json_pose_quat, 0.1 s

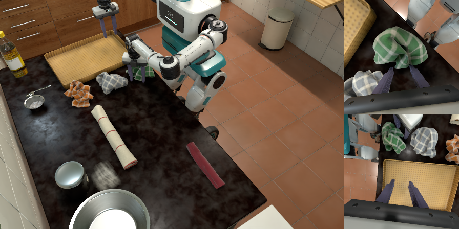R 370 -270 948, 0 0 -100, 100 -10 0, 50. L 362 -27 776, 0 0 -100, -70 71 0, 58. Base. Camera 936 1050 1897, -39 -51 -77, -80 60 0
{"right": {"position": [0.370, -0.270, 0.948], "rotation": [0.000, 0.740, 0.672, 0.002], "gripper": 0.050}, "left": {"position": [0.362, -0.027, 0.776], "rotation": [0.001, -0.379, 0.926, 0.000], "gripper": 0.058}, "base": [0.000, 0.000, 0.000]}

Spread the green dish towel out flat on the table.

{"right": {"position": [0.371, -0.270, 0.948]}, "left": {"gripper": 0.018}}
